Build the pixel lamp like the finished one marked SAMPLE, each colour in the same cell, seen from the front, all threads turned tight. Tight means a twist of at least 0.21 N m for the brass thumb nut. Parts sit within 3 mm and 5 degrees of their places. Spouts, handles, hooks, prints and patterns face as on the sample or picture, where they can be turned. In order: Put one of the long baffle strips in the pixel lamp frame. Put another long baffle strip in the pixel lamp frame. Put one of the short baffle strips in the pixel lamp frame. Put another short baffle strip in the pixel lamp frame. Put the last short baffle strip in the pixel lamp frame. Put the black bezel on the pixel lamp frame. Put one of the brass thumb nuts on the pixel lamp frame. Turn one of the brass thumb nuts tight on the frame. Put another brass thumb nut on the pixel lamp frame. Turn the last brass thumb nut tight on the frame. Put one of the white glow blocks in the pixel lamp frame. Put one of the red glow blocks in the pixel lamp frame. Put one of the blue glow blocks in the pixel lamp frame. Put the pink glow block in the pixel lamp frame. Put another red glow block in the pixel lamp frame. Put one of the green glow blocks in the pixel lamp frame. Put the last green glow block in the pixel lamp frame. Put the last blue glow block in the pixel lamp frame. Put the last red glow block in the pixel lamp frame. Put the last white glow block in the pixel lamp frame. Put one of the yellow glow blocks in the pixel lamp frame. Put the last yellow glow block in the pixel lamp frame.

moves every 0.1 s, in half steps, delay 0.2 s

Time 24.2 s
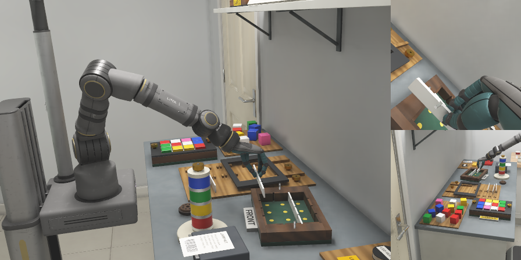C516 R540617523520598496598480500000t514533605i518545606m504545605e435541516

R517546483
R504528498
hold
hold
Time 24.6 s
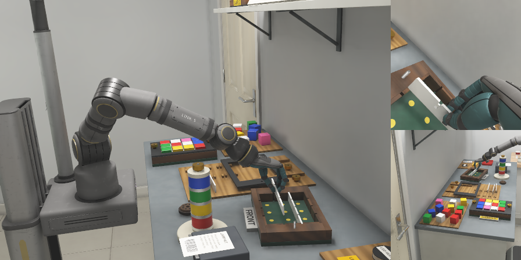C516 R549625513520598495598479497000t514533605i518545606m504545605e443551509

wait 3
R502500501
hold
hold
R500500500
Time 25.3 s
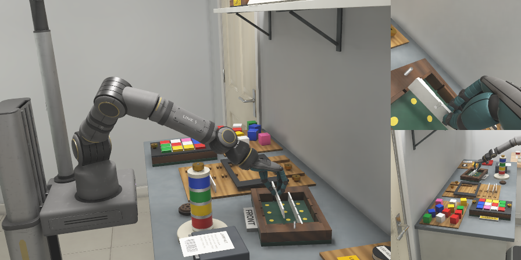C516 R549626513521598495598479498000t514533605i518545606m504545605e444550510

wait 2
R503502500498500506500m500497499
R504504501499500512500
R506506499499500514500
R506506499501500513500
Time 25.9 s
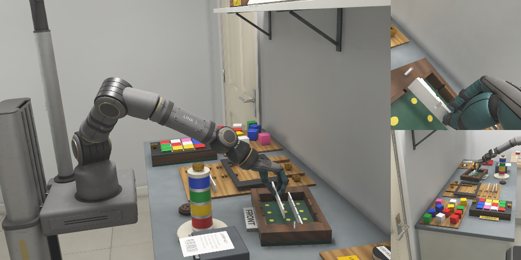C516 R550626513519598495598481498000t514533605i518545606m504545605e444551510

R503506500498500509500
R502506501
R499508502
R500510500
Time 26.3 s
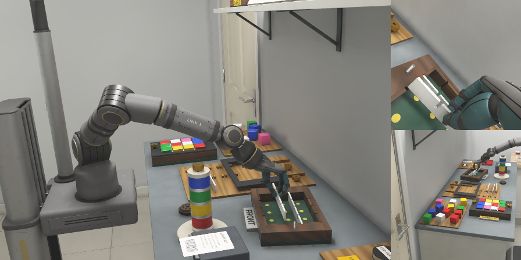C516 R550628513512599494599488498000t514533605i518545606m504545606e446555507

R502512501
R502512501
R500510503
R499506504
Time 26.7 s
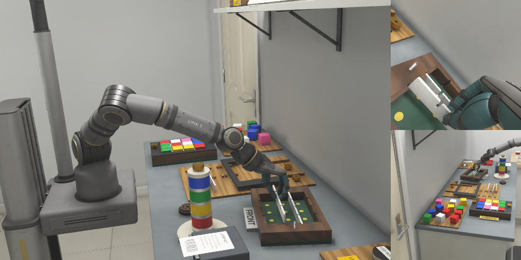C516 R550629513512599494599488498000t514533605i518545606m504545606e446555507

R500504503503500500500
R500506500506500499500
R501506498507500500500
R500506497507500500500
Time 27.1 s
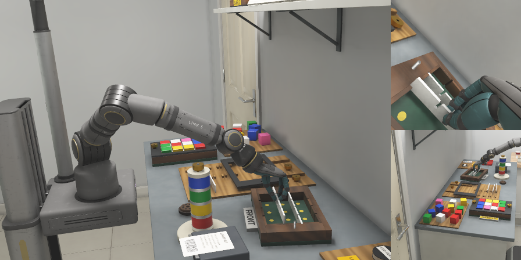C516 R550631513512599495599488498000t514533605i518545606m504545606e447555507

hold
R501502498503500500500
hold
hold
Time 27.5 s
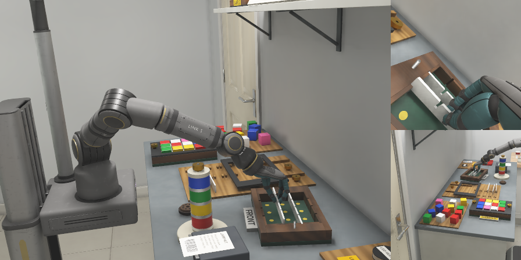C516 R550632513512599498599488497000t514533605i518545606m504545606e447557505

hold
R500508500
R499516502497500500500
R499524502
R499522502
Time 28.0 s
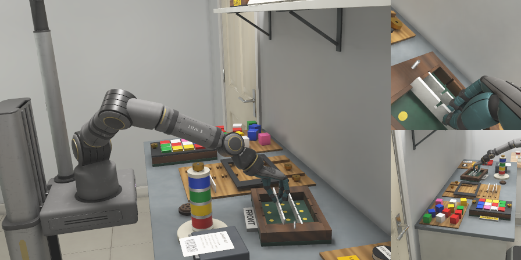C516 R550632513512599499599488497000t514533605i518545606m504545606e447557505

R500516500498500499500
hold
hold
hold
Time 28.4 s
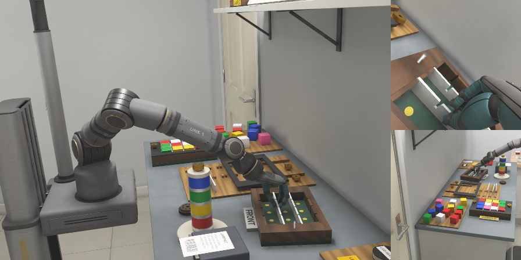C516 R550636513512599498599488497000t514533605i518545606m504545606e448557507

Rt502508498i499495498m500498499
Rt501503499i500498499m500499499
R500498500t500499500i500501500m500501500
R501494498t500499500i500501500m500501500
R500480500t500498500i500502500m500502500
R499460502500502500500t500498500i500502500m500503500
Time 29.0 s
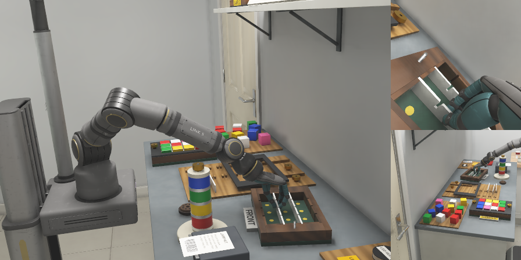C516 R550636513512599497599487497001t514532605i519546606m504546606e449557507

R487434518499506502500t500495500i500507500m500506500
R472416539498510503500i500506500e466442532
R445432574494518505500i499504500e462416572
R425462601491524508500t499499500
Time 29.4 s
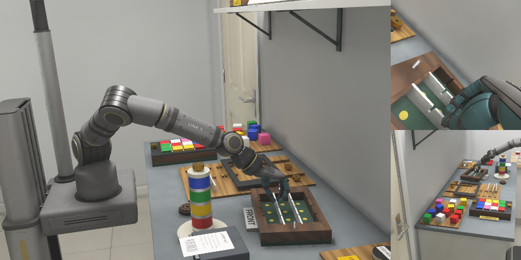C516 R549630514512599497599488496007t513529605i519548606m504549606e446554507

R409490620488522509500
R404498623490516510500
R404500623490502510500
R404502623490490510500e450464575
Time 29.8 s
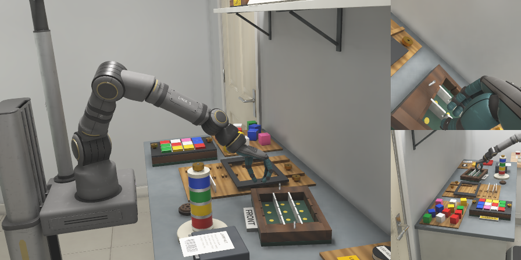C516 R538621529508599491598491485014t513526605i518553606m504553606e440539523

R403502625490472510500
R403504622490460510500
R409514617490454510500
R421528601491456508500
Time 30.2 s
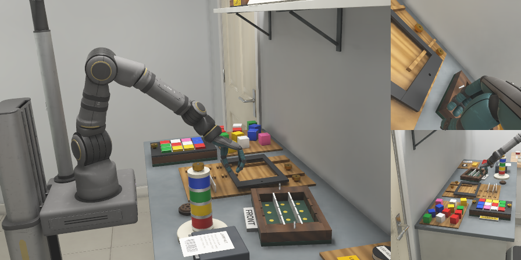C516 R520621551504599485599495489014t513526605i518553606m504553606e431532539

R446540570495468506500
R473546537498482503500e537506460
R493534512
hold
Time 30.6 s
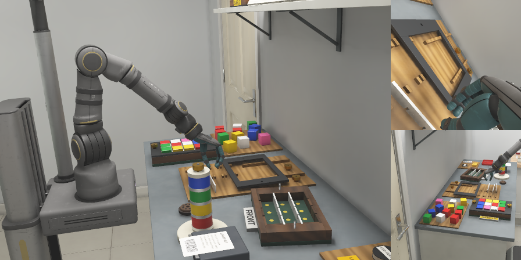C516 R505625569504598479599499514014t513526605i518553606m504553606e422529550

hold
R502500501
hold
hold
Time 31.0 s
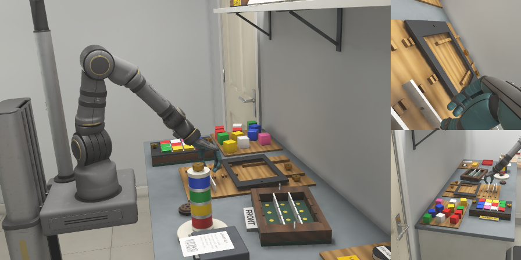C516 R504629571504598479599500517014t513526605i518553606m504553606e427530544

R501512498
R501524498
R501536498
R503536500
